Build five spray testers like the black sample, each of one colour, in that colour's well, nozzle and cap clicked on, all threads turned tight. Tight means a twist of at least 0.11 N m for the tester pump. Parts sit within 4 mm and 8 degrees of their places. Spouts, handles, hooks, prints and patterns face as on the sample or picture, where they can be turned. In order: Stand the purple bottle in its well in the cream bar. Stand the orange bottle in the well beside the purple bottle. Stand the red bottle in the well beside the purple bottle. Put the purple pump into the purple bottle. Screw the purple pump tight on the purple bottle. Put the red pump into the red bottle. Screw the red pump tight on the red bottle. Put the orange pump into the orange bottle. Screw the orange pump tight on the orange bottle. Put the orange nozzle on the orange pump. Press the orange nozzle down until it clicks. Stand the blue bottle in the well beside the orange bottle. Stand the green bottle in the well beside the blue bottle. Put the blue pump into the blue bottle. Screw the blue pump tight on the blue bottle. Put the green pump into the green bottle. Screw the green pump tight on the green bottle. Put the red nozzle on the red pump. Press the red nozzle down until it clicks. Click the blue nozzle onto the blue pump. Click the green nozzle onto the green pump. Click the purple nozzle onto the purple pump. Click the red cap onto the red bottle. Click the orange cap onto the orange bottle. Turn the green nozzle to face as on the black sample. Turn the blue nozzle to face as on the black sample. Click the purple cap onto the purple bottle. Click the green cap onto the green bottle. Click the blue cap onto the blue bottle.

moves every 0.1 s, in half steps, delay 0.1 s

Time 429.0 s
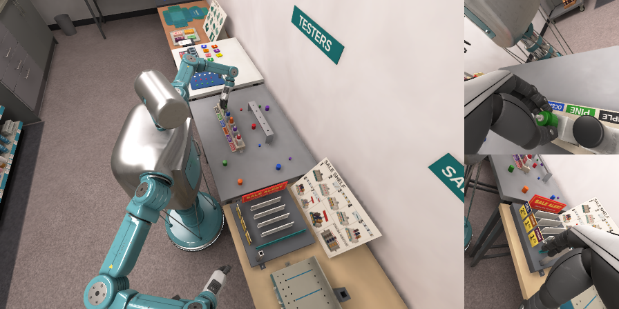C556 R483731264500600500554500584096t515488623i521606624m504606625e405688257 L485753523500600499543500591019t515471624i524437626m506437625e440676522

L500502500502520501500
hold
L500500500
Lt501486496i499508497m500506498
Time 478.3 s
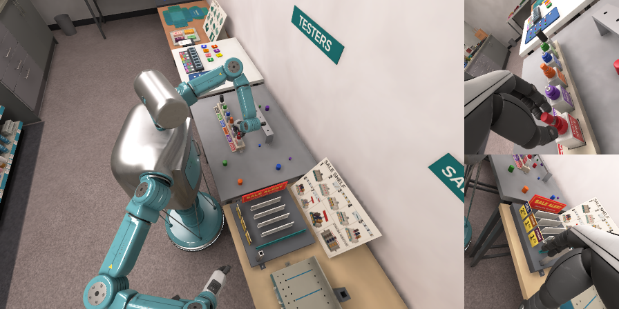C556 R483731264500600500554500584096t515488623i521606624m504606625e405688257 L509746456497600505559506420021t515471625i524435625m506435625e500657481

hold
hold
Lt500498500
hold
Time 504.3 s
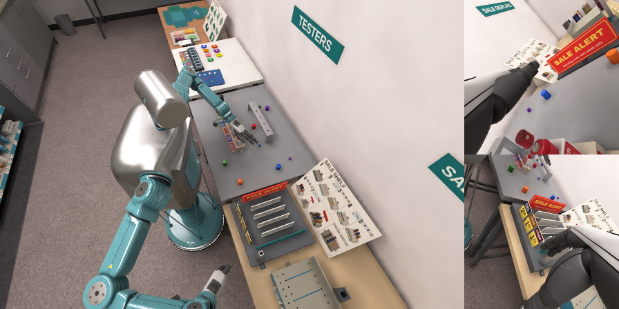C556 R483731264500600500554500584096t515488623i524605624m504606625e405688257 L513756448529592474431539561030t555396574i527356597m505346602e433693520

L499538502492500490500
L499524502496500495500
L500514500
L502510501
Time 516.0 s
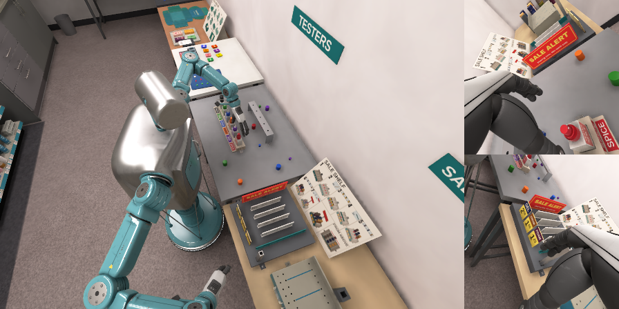C556 R483731264500600500554500584096t515488623i524605624m504606625e405688257 L508735458500600500443500582096t515512623i524394624m506394625e441673522

hold
Le500500500
Le500500500
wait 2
L503500499t500499500i500501500m500501500
L519492500t500494501i500506501m500507500
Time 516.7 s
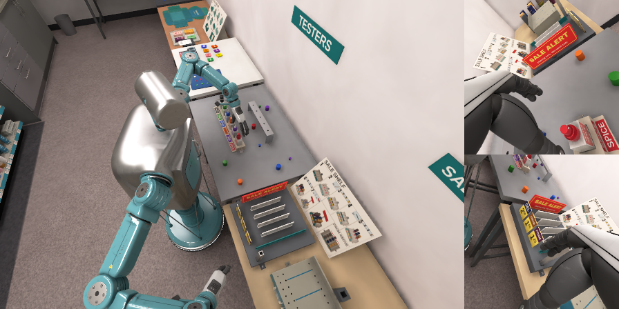C556 R483731264500600500554500584096t515488623i524605624m504606625e405688257 L508735458500600500443500582096t515512623i524394624m506394625e441673522

L539488498500498500500t500489501i500511501m500512500
L566494497498498499500t500485501i500514501m500513500
L588504496497498498500t499486500i500512500m500513500
L598524495497496498500t499487500i500511500m500512500
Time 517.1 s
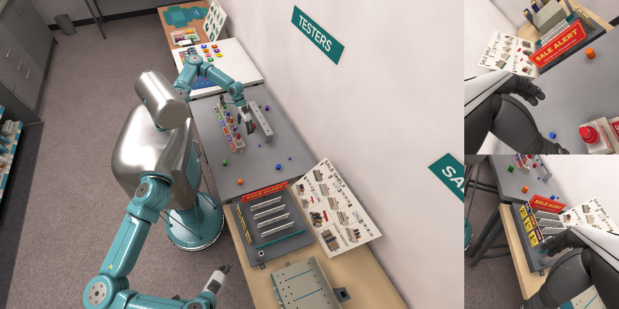C556 R483731264500600500554500584096t515488623i524605624m504606625e405688257 L518734457500600499442501581078t516499624i524407626m506406625e447676521

L595548496497496498500t500487500i500511500m500512500
L578574497498496496500t500486500i500512500m500512500
L558592498498496496500i500511500m500511500
L535596501499496497500t500498500i500501500m500501500
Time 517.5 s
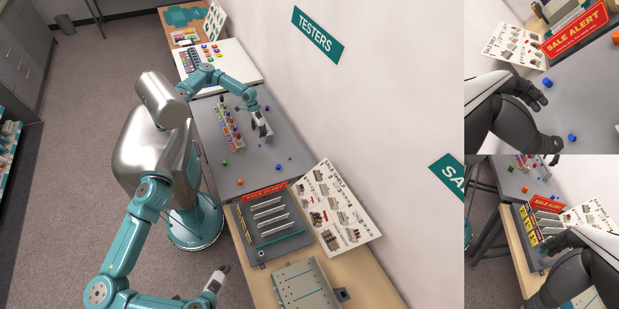C556 R483731264500600500554500584096t515488623i524605624m504606625e405688257 L536745456502600496440504580048t515484624i524421626m506421625e462686516

L518588502499496497500i500502500m500501500
L507568500t500502500e509522489
L503548499499498497500t500498500i500504500m500503500e507512493
L500526500t500498500m500502500
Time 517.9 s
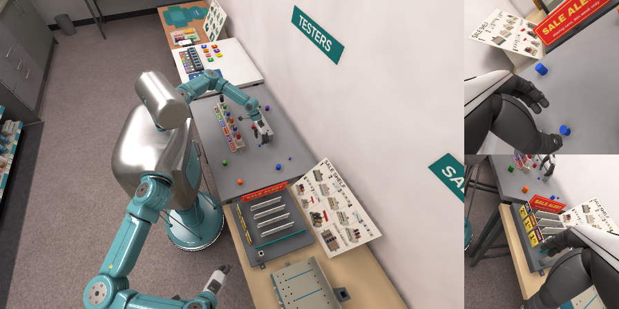C556 R483731264500600500554500584096t515488623i524605624m504606625e405688257 L540762456503600496438505578044t515483624i524424626m506423625e467693512

Lt500498500m500501500
Lt500497500i500502500m500501500
Lt500499500i500501500
Lt500497500i500501500m500502500
Lt500499500i500499500
hold
L499498502t500501500
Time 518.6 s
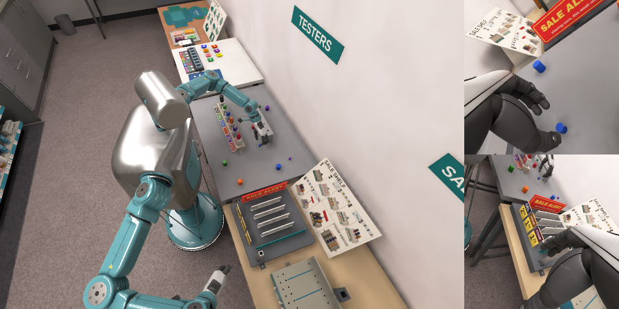C556 R483731264500600500554500584096t515488623i524605624m504606625e405688257 L540764456504600496438506578037t515479624i524427626m506427625e467694512

hold
hold
hold
L501512498t500494500i500506500m500505500
L502524497498500499500t500488500i500512500m500511500
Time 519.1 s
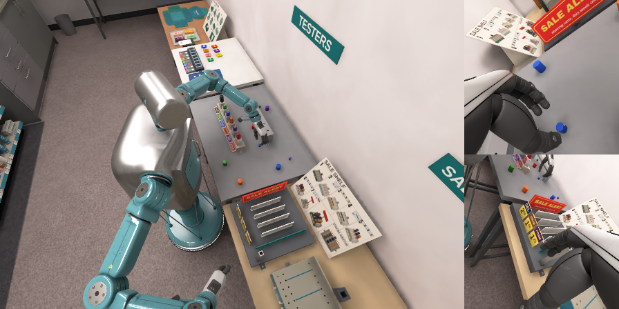C556 R483731264500600500554500584096t515488623i524605624m504606625e405688257 L540764456504600496438506578038t515480624i524427626m506427625e467694512

L501532498t500488500i500512500m500512500
L502532501t500497499i500502499m500501499
L500530500t501493498i499504499m500503499
L500524500t500497500i500502500m500502500
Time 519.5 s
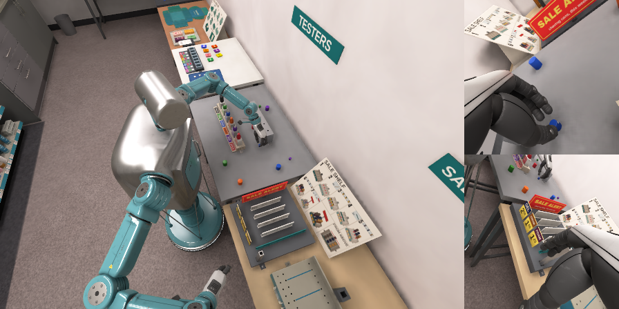C556 R483731264500600500554500584096t515488623i524605624m504606625e405688257 L540769456504600495438506578017t515469625i524438626m506437625e467697511

L500518500t500497500i500503500m500503500
L500510500t500494498i500505499m500504499
L500504500t500502500i501500500m500499500
Lt500497499i500502499m500501499
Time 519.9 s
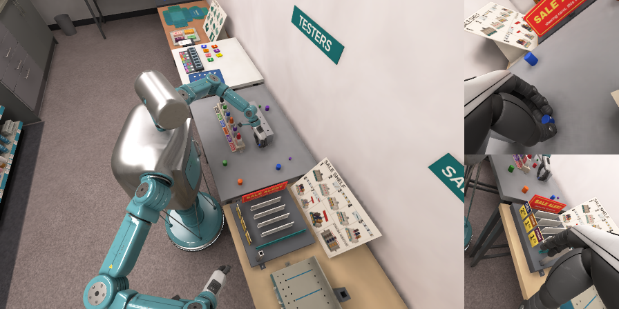C556 R483731264500600500554500584096t515488623i524605624m504606625e405688257 L540774456504600495438506578011t516465624i524440625m506439624e468699510

Lt501492498i499504499m500504499
Lt501487496i498506498m500506498
Li499506498
Li499506498m500505498
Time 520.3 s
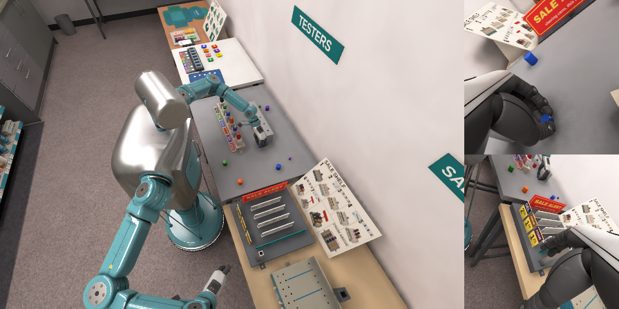C556 R483731264500600500554500584096t515488623i524605624m504606625e405688257 L540774456504600495438506578007t516463623i523441625m506441624e468699510

Lt500491497
Lt500493498i499505499m500504499
Lt500494498i499504499m500503499
L500500500502500501500t500495499i499503499m500502499
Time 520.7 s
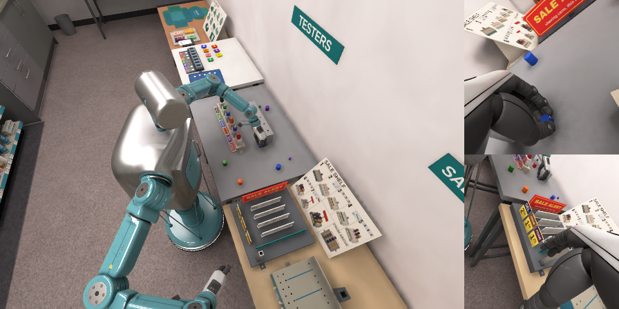C556 R483731264500600500554500584096t515488623i524605624m504606625e405688257 L540774456504600495438507578007t516463623i524442625m506441624e468699510

Lt500498500i500501500m500501500
hold
hold
L500482500500502500500i500503499
